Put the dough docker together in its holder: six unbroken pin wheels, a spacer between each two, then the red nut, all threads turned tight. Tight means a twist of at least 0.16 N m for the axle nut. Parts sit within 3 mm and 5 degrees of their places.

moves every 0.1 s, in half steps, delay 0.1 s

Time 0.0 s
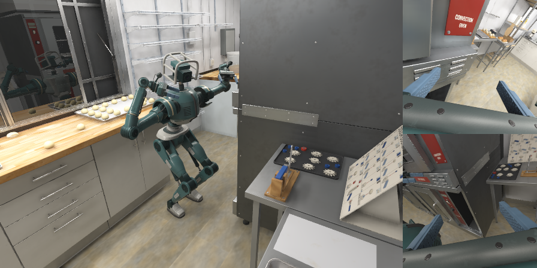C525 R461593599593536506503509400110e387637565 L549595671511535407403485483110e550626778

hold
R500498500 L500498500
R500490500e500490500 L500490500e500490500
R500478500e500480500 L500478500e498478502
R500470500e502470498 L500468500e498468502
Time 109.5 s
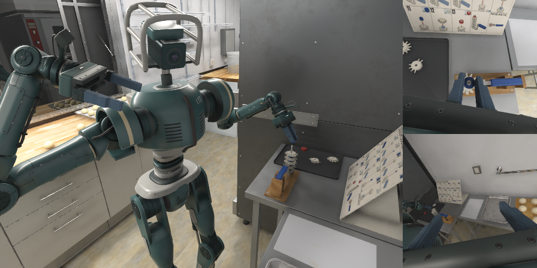C525 R457536375593536493489509401110e379580351 L600628488538582457424500435020e526621548

L500510500
hold
L500502500
hold
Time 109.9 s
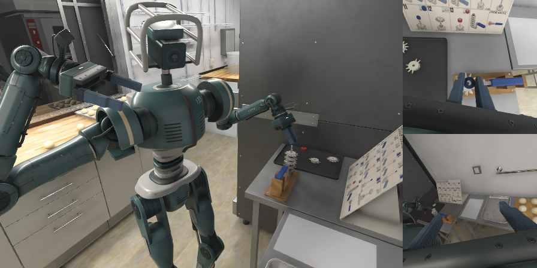C525 R457536375593536493489509401110e379580351 L600629488538582456424500435020e525621548

hold
hold
L500504500
L500510500
L500512500
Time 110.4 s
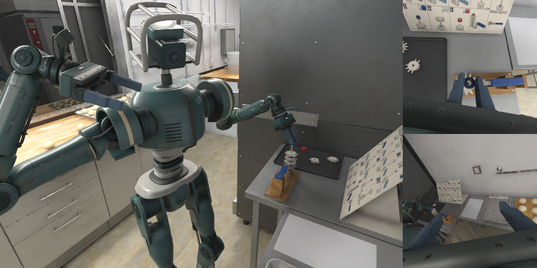C525 R457536375593536493489509401110e379580351 L600630488538582456424500435020e524621548

L500512500
L500512500
L500512500
L500512500
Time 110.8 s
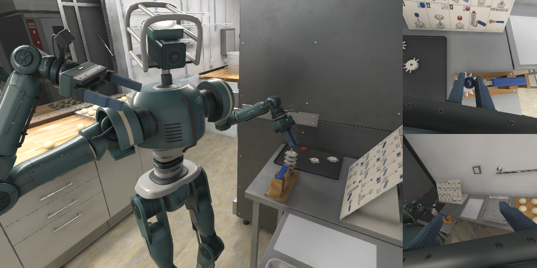C525 R457536375593536493489509401110e379580351 L600633488538582456424500435020e523622547

L500512500
L500510500
L500510500
L500512500
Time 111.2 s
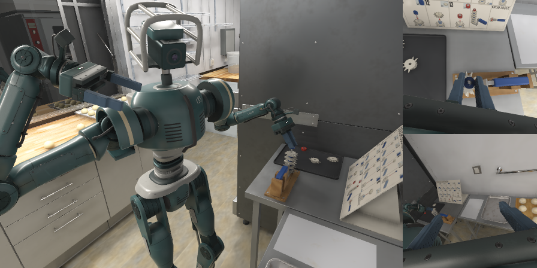C525 R457536375593536493489509401110e379580351 L600635488538582456424500435020e522623547

L500512500
L500512500
L500512500
L500512500
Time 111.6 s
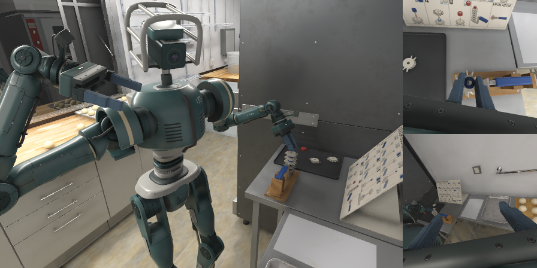C525 R457536375593536493489509401110e379580351 L600638488538582456424500435020e521623547

L500510500
L500510500
L500510500
L500508500
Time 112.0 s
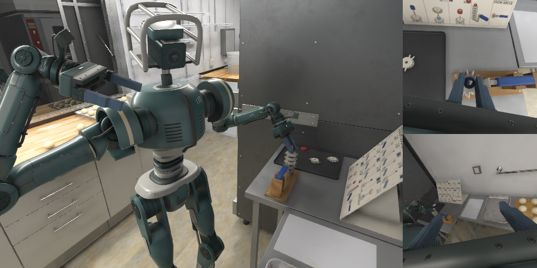C525 R457536375593536493489509401110e379580351 L600640488538582456424500435020e519624546

hold
hold
hold
L500500500500500500514
hold
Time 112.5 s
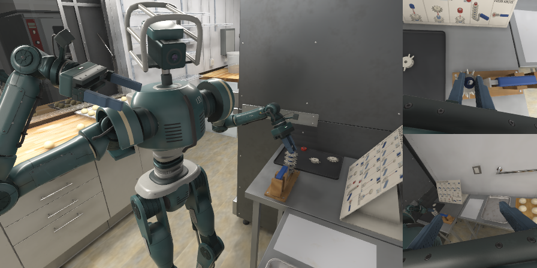C525 R457536375593536493489509401110e379580351 L600641488538582456424500435020e519624546

hold
hold
L495488505500500500516
L487466516
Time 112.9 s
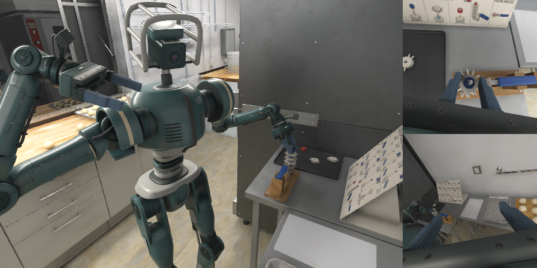C525 R457536375593536493489509401110e379580351 L600641488538582456424500435034e519624546

L489452535500498500500
L502450553498492500500
L531474563498484500500
L565512557500476500500
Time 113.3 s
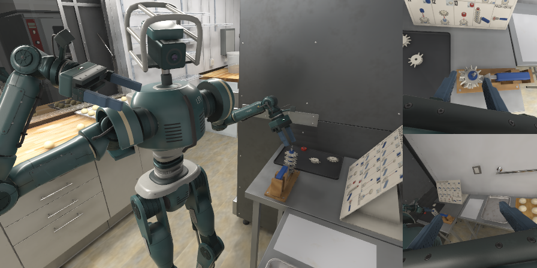C525 R457536375593536493489509401110e379580351 L599632495539581457426500433050e518622548

L589538545500474500500
L600546533500476498500
L601546525500478498500
L602546521500476498500
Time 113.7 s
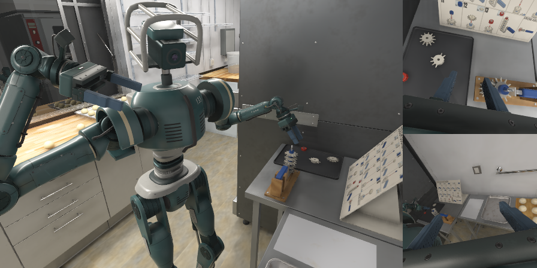C525 R458536375593536493489509401110e379580351 L615638505546581464438500421050e525622547

L604546520498476498500
L604546520498474498500
L602546519500474498500
L602546519500474498500
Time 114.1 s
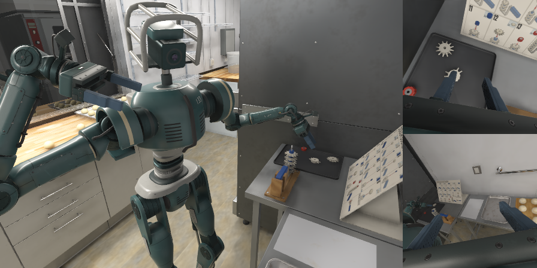C525 R457536375593536493489509401110e379580351 L637648509552581471453499412050e538621543

L602546519500476498500e571494458
L600544521500476498500
L586538516500478498500
L567528513500484498500
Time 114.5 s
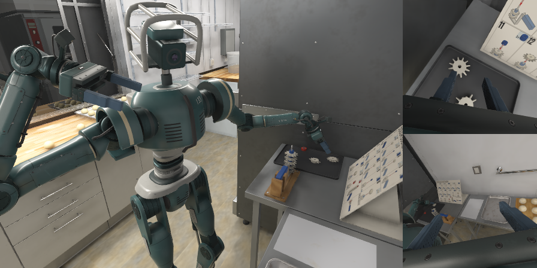C525 R457536375593536493489509401110e379580351 L659658513556580481469499405050e554619535

L539518507500490498500
L518508503
hold
hold
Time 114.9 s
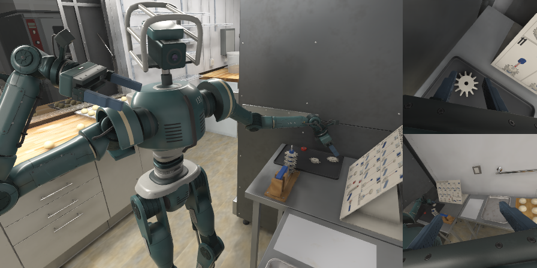C525 R457536375593536493489509401110e379580351 L668662516558580486477499403050e561617529

hold
L500516500500500498500
L500530502
L500532502
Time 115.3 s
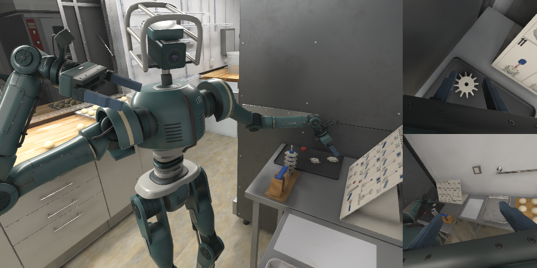C525 R457536375593536493489509401110e379580351 L668664516559580486477500403050e561618528

L500526500
L500524500
L500522500
L500512500
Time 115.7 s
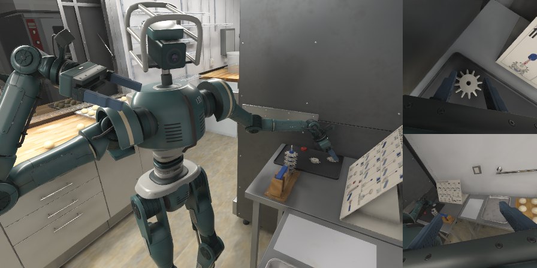C525 R457536375593536493489509401110e379580351 L668669516559579486477500403050e561619527

L500504500
hold
L500500500500498500460
L500500500500498500460
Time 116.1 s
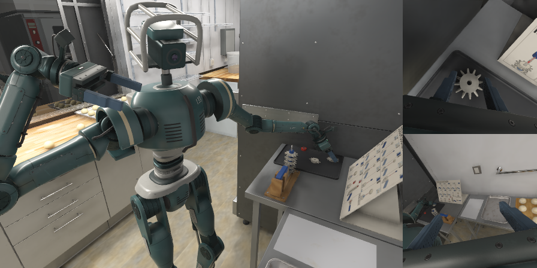C525 R457536375593536493489509401110e379580351 L668671516559579486477500403050e561619527

L500500500500500500460
L500500500500500500461
hold
hold
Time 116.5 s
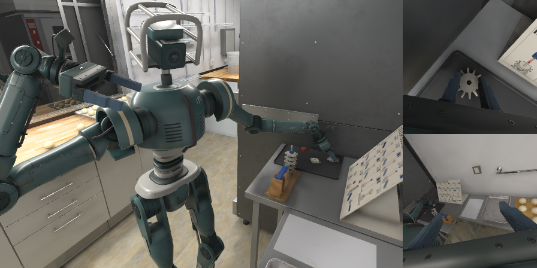C525 R457536375593536493489509401110e379580351 L668671516559579486478500403034e561620527

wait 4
L500502500
hold
hold
L498478500
L491454496500502500500e490496519
L470434488500510498500e473498534
L445432477500516500500e457502543
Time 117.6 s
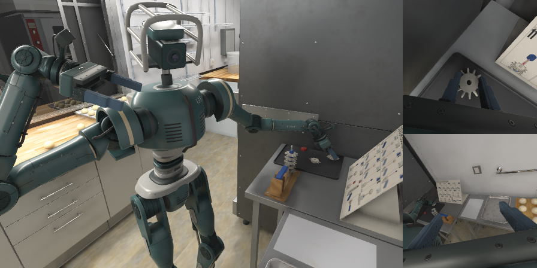C525 R458536375593536493489509401110e379580351 L668666515559579486477500403034e560619529

L428436470500520500500e449504543
L419442464500524500500e446506539
L415446464500524500500
L415446464500524502500
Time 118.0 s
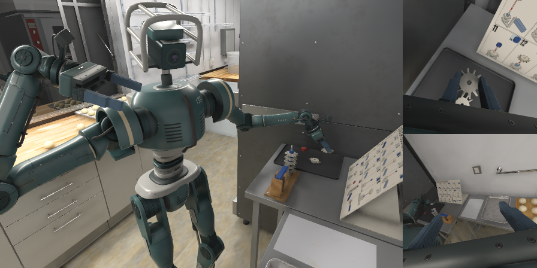C525 R458536375593536493489509401110e379580351 L651651509557579477462501407034e546620539

L415446464500524502500
L415446464500524500500
L415446464500524500500
L413446463500526500500
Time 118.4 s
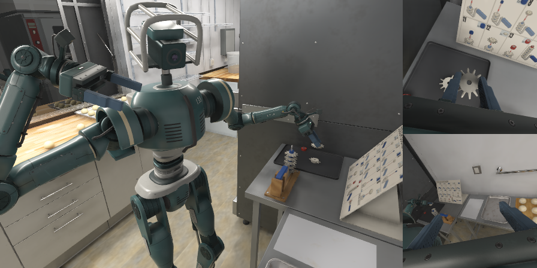C525 R458536375593536493489509401110e379580351 L633639501552579468447501415034e537621544

L413448463500526502500
L411452463500524502500
L409464463500524502500
L411478463500524500500
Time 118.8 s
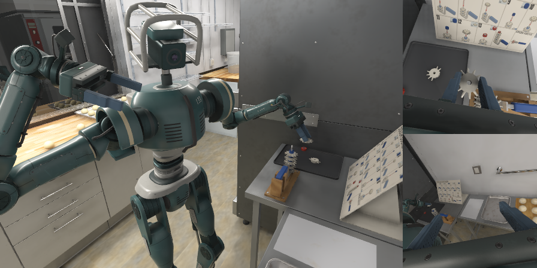C525 R457536375593536493489509401110e379580351 L617629495547579461435501424034e532620546

L430492471500518500500
L451502479500512500500
L472508489498508502500
L487512495
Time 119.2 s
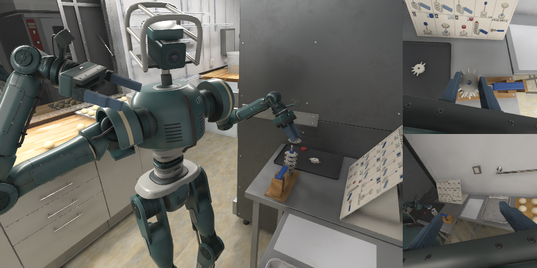C525 R457536375593536493489509401110e379580351 L602626488541579455426501433034e525622547

L496512497
L500510498
hold
hold
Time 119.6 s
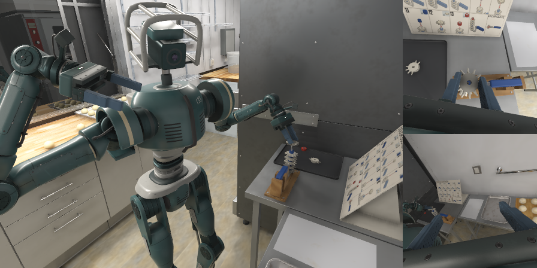C525 R457536375593536493489509401110e379580351 L600629488540579454424500434034e522623547

hold
hold
hold
L500498500
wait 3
L500502500
L500508500
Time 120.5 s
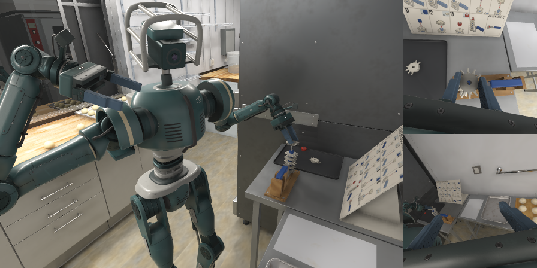C525 R457536375593536493489509401110e379580351 L600629488540579454424500434034e522623547

L500512500
L500512500
L500510500
L500510502
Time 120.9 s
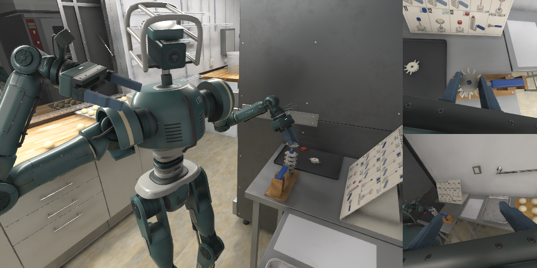C525 R457536375593536493489509401110e379580351 L600631488540579454424500435034e521624546

L500512502
L502512500
L502512500
L500510500
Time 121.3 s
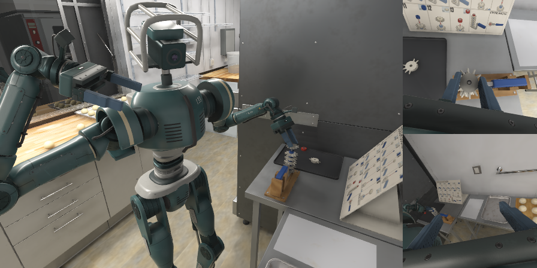C525 R457536375593536493489509401110e379580351 L600633488540579454424500435034e520624546

L500510500
L500512500
L500512500
L500512500
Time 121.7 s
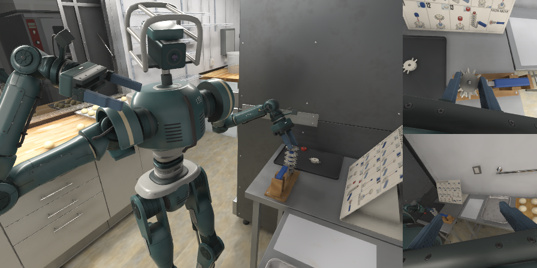C525 R457536375593536493489509401110e379580351 L600636488540579454424500435034e519625546

L500508500
hold
hold
L500500500500500500514
hold
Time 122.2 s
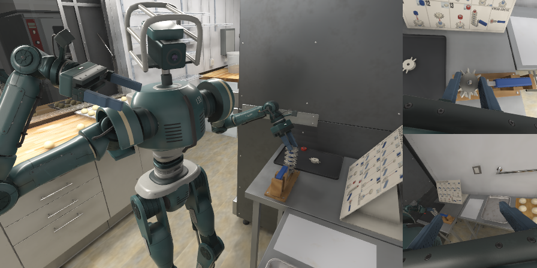C525 R457536375593536493489509401110e379580351 L600637488540579454424500434034e518625545

hold
hold
L498496502
L490480510
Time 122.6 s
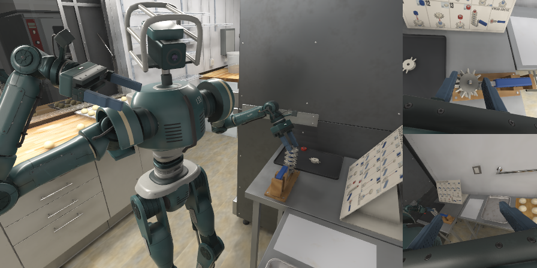C525 R457536375593536493489509401110e379580351 L600637488540579454424500434048e518625545

L484462521502500500497
L487452538502496500500
L499458551500488500500
L521488559500478500500
